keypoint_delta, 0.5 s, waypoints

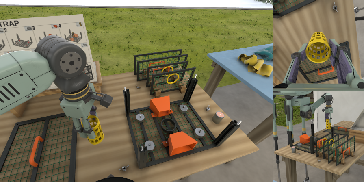R -149 376 232, -1 100 0, -11 -1 -99, 53. Base. Head -24 44. Camera 549, 0 69 72, 100 0 0

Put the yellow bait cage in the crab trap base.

R689491575500501489503501515 E499500
